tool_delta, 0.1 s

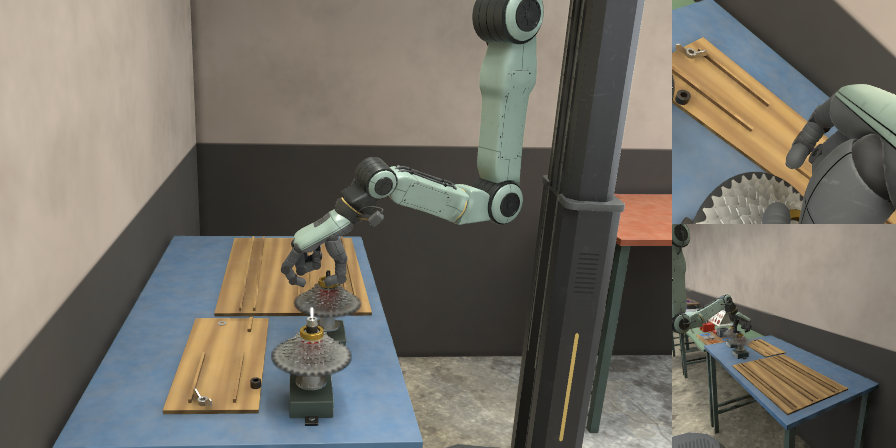R -32 529 1241, 0 100 1, -100 0 -9, 23, tips 23 27 129, 23 84 130, 8 54 76, -14 52 67. Base. Camera 678, 1 30 95, 100 -2 0

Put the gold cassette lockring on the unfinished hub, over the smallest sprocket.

R501521494500501487509t496492505i499508504m500499505r500499504 B500500500
